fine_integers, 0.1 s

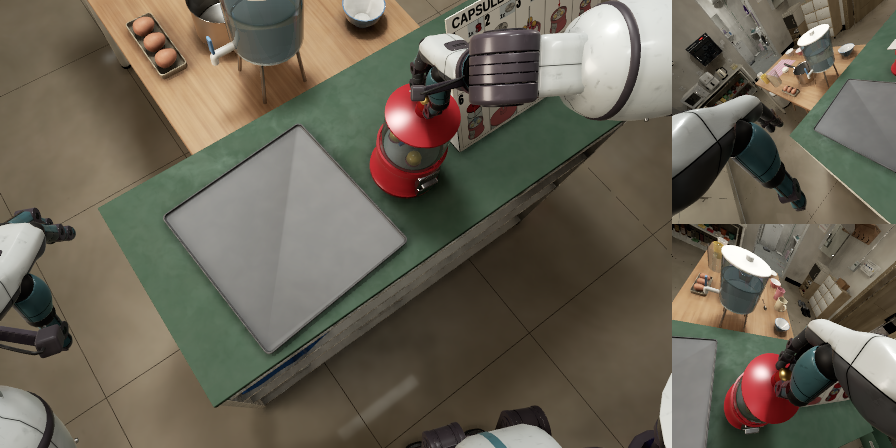R 721 123 254, -1 2 -100, 100 -8 -1, 19, tips 21 38 152, 34 76 155, 8 79 154. L 492 696 326, 0 0 -100, -100 0 0, 119, tips 21 14 152, 30 -130 154, 6 -130 154. Camera 271 401 962, 34 -10 -93, -21 -98 3
72142,12343,25398,-22947,-21200,-113,1897,2092,3816,15244,3367,7645,15466,823,7862,15418,49217,69616,32581,-22213,22214,20,11900,2136,1350,15194,2990,-12957,15361,574,-13008,15449

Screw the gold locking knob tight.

72142,12302,25097,-27327,-15447,54,411,2301,6115,14545,3116,6332,15043,792,6568,14933,49249,69621,32572,-22213,22213,-11,11900,2136,1350,15194,2990,-12957,15361,574,-13008,15449
